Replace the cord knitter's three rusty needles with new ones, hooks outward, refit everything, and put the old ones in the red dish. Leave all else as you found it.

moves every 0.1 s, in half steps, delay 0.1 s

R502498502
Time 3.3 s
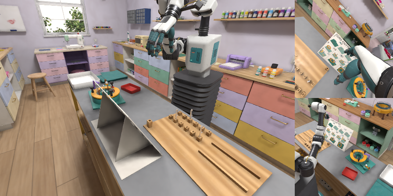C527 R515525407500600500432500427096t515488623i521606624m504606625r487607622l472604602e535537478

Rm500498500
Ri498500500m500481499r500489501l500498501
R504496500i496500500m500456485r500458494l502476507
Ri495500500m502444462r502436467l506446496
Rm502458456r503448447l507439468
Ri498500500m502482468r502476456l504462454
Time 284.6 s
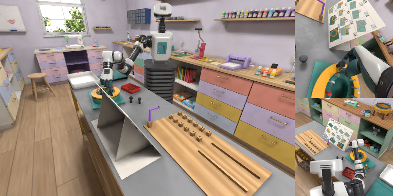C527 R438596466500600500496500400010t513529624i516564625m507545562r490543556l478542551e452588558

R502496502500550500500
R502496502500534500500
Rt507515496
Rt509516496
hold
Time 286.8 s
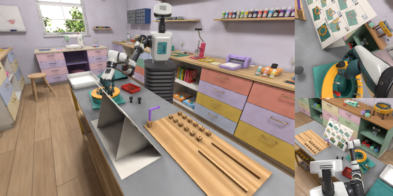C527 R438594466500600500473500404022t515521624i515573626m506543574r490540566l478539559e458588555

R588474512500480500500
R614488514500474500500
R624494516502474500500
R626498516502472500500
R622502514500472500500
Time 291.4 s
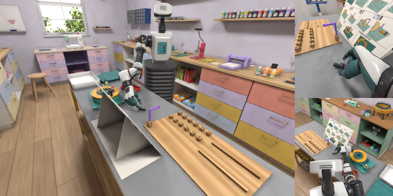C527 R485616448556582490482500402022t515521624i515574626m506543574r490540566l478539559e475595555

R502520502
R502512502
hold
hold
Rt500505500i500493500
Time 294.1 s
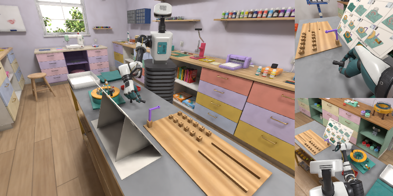C527 R485601448547588493486500401010t515528624i515563625m506544563r490541557l478542551e478589549

R512468500506480554500r499502499
R514480502504480556500
R512486502500480558500
R512492502498478558500
R514496502496478558500
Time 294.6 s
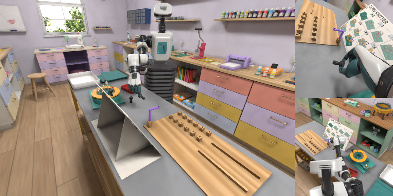C527 R486597448498600500505500400011t515528624i515563625m506545563r490543556l478542551e493582544

R514498504494480556500
R514504506492480556500
R512508504490480556500
R510516504488480556500
R510526506486480554500
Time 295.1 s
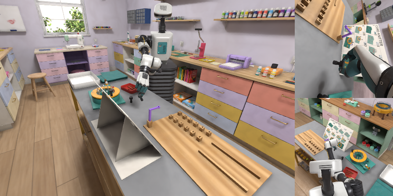C527 R487598448454588489522500403011t515528624i515563625m506545563r490543556l478542551e506586549

R508534506486482546500
R506538506490488530500
R504538504494494516500
R502524502
hold
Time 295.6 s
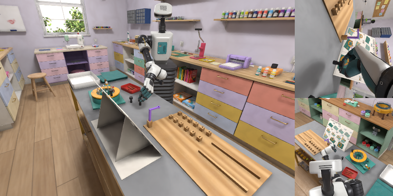C527 R488607449433570476533500406011t515528624i515563625m506545563r490543556l478542551e510594557

R500498502
hold
hold
hold
R500510500502500500500
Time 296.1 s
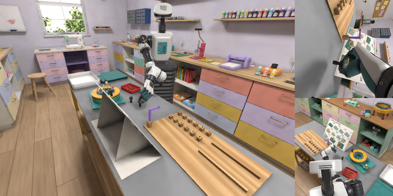C527 R488607448433570476533500406011t515528624i515563625m506545563r490543556l478542551e510594557

R500524500504500498500
R498528500504500498500
R500522500
R502516502502500500500
R502510502
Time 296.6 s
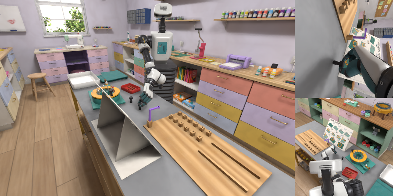C527 R487615448433571478533503406011t515528624i515563625m506545563r490543556l478542551e509594557

hold
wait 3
Rt501512497i502489497
Rt500504499i500496499
Rt500499500i500501500
Rt500497500i500503500
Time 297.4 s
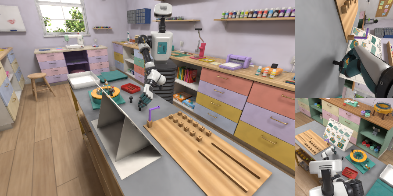C527 R487615448433571478533503406012t515528624i515564625m506545563r490543556l478542551e508594557

Rt500495500i500505500
Rt500493500i500508500m500501503r500498504l501498502
Rt500495500m500498507r500499504l500499503
Rm500499508r500498507l501498506
Rm500499507r500500504
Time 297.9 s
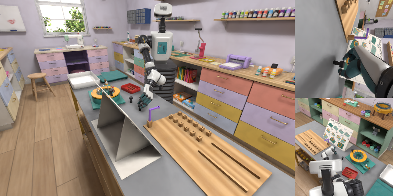C527 R487615448433571479533503406023t515521624i515573625m506544568r490542559l478540553e508594557

Rm500500505r500500504l500499502
Rr500500502l500500502
Rr500500502
hold
R502494502r500499501l500500502
R502476502r500499501
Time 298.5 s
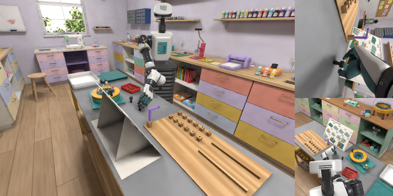C527 R487615448433571479533503406023t515520624i515573625m506543574r490541565l478539559e508594557

R500458502500500496500
R498454502506494484500l501500500
R492460500512488468500i500501500
R488470498520484452500t501505500i501496500m500500499l501500499
R486482496526480442500t500501501i500499501m500501500l500499500
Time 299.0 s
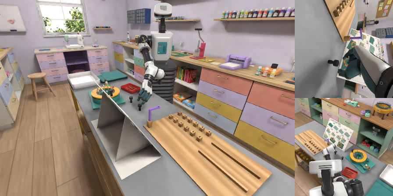C527 R487607448447582480539502408023t515520624i515574625m506543574r490540566l479539560e502590552

R488490496528478438500t500504500i500496500l500500499
R488494496530480440500t500498500i499501500m500500501l500500501
R490496498526484452500t500499500
R492498500518490466500
R498500502510494480500
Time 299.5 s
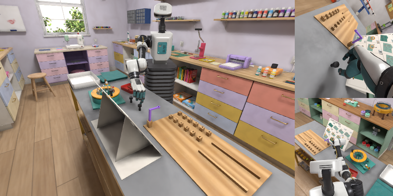C527 R485607447497600498555500417021t515522624i515572625m506543574r490540566l479539560e484580542

hold
hold
hold
hold
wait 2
R502498502
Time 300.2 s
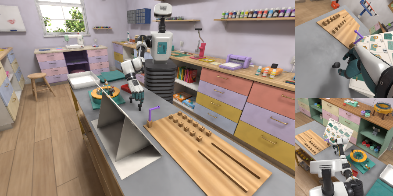C527 R485607447500600500556500417022t515521624i515573625m506543574r490540566l479539560e482578541

hold
R502498502
hold
hold
R506510508
R508524512
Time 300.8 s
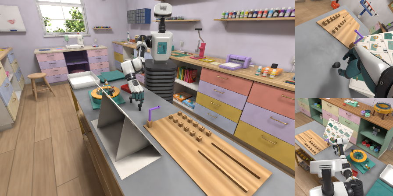C527 R485608447500600500556500417022t515521624i515573625m506543574r490540566l479539560e482579542

R508530510
R504524504
R502516504
hold
hold
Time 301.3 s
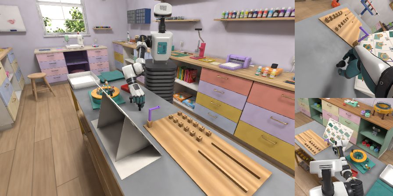C527 R486614448500600500556500417022t515521624i515573625m506543574r490540566l479539560e483582544

Rt500506500i500495500
Rt500502500i500498500l500500499
Rt501507499i501493499m500500499r500500499
Rt500504500i500495500m499500500r500500501
Ri500496500r500500501
Rt500502501i500497501m500500501r500500501
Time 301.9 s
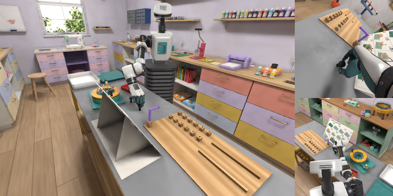C527 R486614448500600500556500417012t515528624i515567625m506543574r490540566l478539559e483582544

R502496502t500503499i500497499m501500500
Rt501509497i501490497m500500497r500500497l501500498
Rt501515495i502485495
Rm500500497r500500497l501501497
Rt501516495i502485495m500500497r500500497
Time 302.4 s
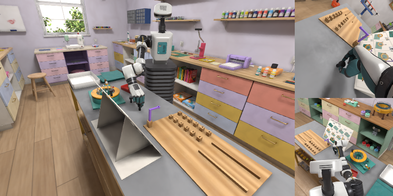C527 R486614448500600500556500417010t515529624i515565625m506543571r490540564l479539557e483582544

Rm500500497r500500497l501500498
Rm500500497r500500497l500500498
Rm500500497r500500497l500500498
hold
Rm500500497r500501497l500501498
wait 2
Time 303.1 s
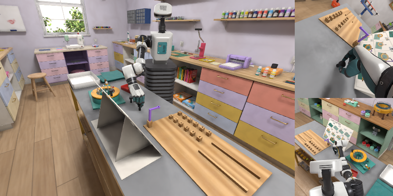C527 R486614448500600500556500417009t515530624i515565625m506543565r490541558l478541552e483582544

R502494502t501515496m500501498r500501499l500501498
hold
hold
Rm500501499r499501499
hold
R502486504
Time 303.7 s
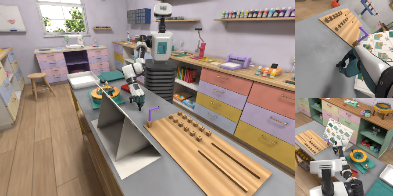C527 R486614448500600500556500417010t515530624i515565625m506545563r490542556l478542551e483582544

R502468504
R502456502
R500454502
R500466502
R502482502
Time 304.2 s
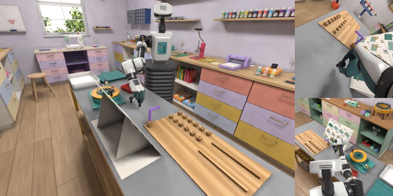C527 R486605448500600500556500417010t515530624i515565625m506545563r489542556l478542551e483580542

hold
hold
hold
R502472504
R502448504
R500424502
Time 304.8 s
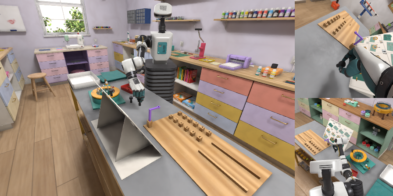C527 R486602448500600500556500417010t515530624i515565625m506545563r489542556l478542551e483578541

R498416504
R484412508
R464424516
R430448528502498500500
R402474538
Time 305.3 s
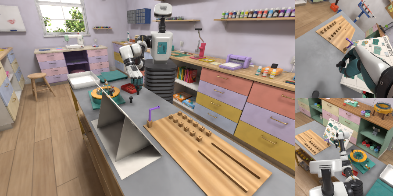C527 R480582450500600500556500417010t515530624i515565625m506545563r489542556l478542551e477571538

R386492542502498500500
R382494544500496500500
R384494544500496500500
R384498544
R384496544502498500500
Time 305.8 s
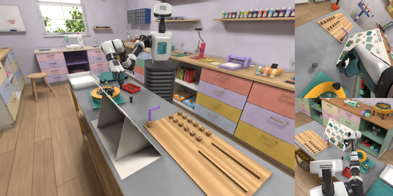C527 R447581462500600500558500419010t515530624i515565625m506545563r489542556l478542551e453571545

R386496544502496498500
R386496544
R384496544500498500500
R386498544
R394502542500498500500
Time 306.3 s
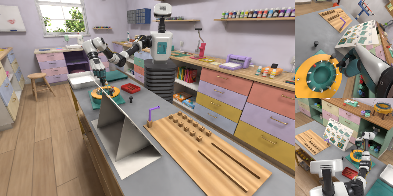C527 R415581473501600501560501420010t515530624i515565625m506545563r489542556l478542551e435563554

R418518532
R446536522500498502500
R474544514
R492538508
R500522506
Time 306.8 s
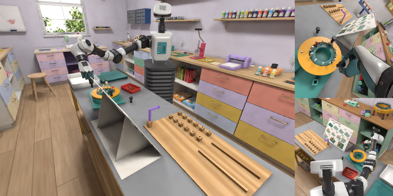C527 R402589478501600502562501421010t515530624i515565625m506545563r489542556l478542551e431560556

hold
R504496504
hold
hold
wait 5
R506496504
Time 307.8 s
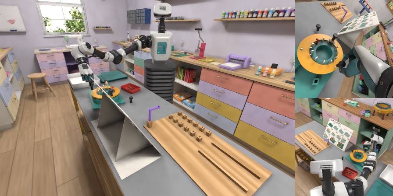C527 R401591478500600502561501421010t515530624i515565625m506545563r489542556l478542551e431561557

hold
hold
R502494504
hold
R502496504500500498500
R502500504502500498500
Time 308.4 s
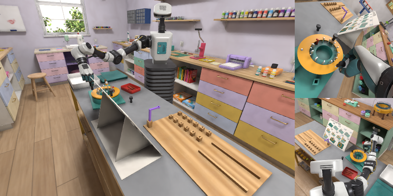C527 R402591478501600502561501421010t515530624i515565625m506545563r489542556l478542551e431560557

R502508504
R502514504
R502516504
R504514504
hold
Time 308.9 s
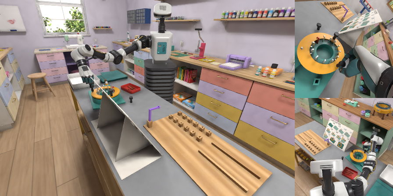C527 R402596478502600503561501421010t515530624i515565625m506545563r489542556l478542551e431561556

hold
hold
R502496504500524500500
R500496504500550500500
R502496506500568500500
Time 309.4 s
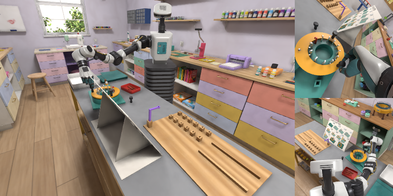C527 R401596478502600503547501412010t515530624i515565625m506545563r489542556l478542551e429567562

R502496506500578500500
R502498504500586500500
R502498504500592500500
R502498504500594500500
R502498504500596500500
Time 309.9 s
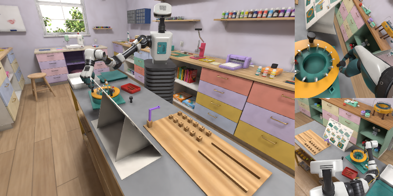C527 R402596478503600500462501407010t515530624i515565625m506545563r489542556l478542551e428578573

R502498504500598502500
R502496504500598502500
R502496504502598500500
R502498504502598500500
R502496504502598502500
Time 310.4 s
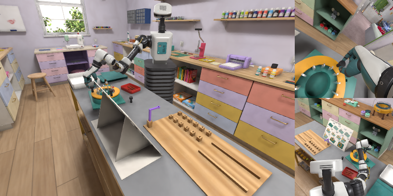C527 R402596479503600497404502472010t515530624i515565625m506545563r489542556l478542551e446583558

R502494506502598502500
R502492504502588502500
R502490504500572502500
R502488506500546502500
hold
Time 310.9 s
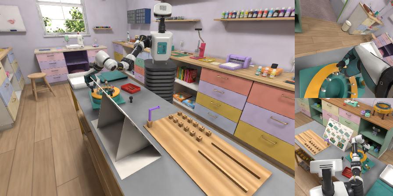C527 R402596479500600497405501532010t516530624i515565625m506545563r489542556l478542551e458571543

R502490506
R502490506500500500500
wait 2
Ri503486496r500501500
Rt500507498i501493498
R502490504t500499500i499500500r500499500
Rt500498500i499502500r500499500
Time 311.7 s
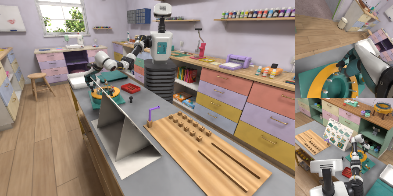C527 R402596479500600498406501534011t517529624i516565625m506545562r490543556l478542551e458570542

Rt500496500i500504500
Rt500496500i500504500
Ri500502500
Rt499497500i500502500m500499505r500500503l500499504
Rm500498507r500499504l500499503
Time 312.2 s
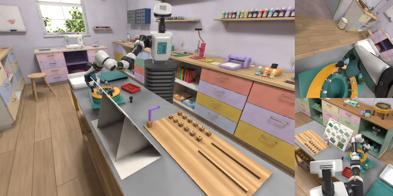C527 R402595479500600498406501534018t516524624i515569625m506545563r490542556l478542551e458569542

R506496490498500496500t499494500i500506500m500499508r500499507l501498506
R510498470498500488500m500500506l500500503
R516496466500498486500i500505500m500500505r500500504l500500503
R524496488500492492500l500500502
R526496514500488498500t500499500r500500502
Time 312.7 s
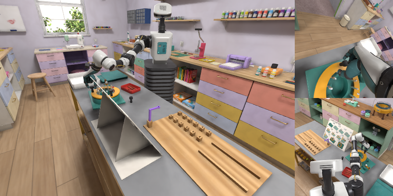C527 R405595473508600497406508532027t515518624i515577625m506543574r490541564l478540557e460561538

R516498528500486500500
R510498532500488498500i498496500l501500501
R514498530500488498500i498493500
R522498524502486498500i498491500
R528498516502486500500i500488500l500499501
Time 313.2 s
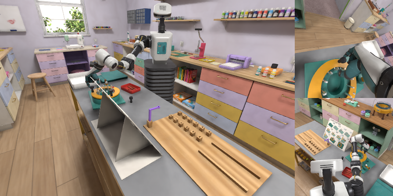C527 R407595479508600497403508521031t515517624i515584625m506543574r490541566l479540559e458574545

R532498512500486500500i501487500
R536498510500486498500i502486500
R534498502500486498500i502489499
R522498478500486500500i501497499
R506496460500486500500i500504500
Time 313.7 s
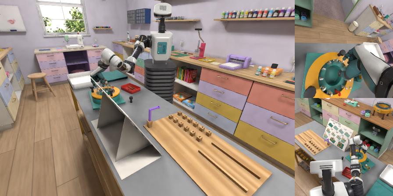C527 R415595480509600499401509509024t515517624i515570625m507543574r490541566l478539560e460579547

R480494464500486500500i500507501
R462496484500486500500
R464496510498486500500
R476496526498486500500
R486496534500488502500
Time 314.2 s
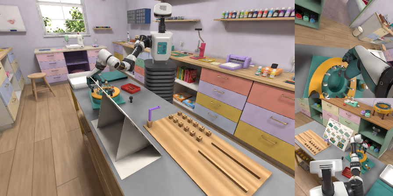C527 R409595475509600500401509494025t515517624i517572626m507543574r490541566l478539560e457576546

R490496536502488502500i498505500
R496496540502490500500i497506500
R500496544502490500500i495507499
R506498546504492502500i493506499
R510498546506494502500i490501499
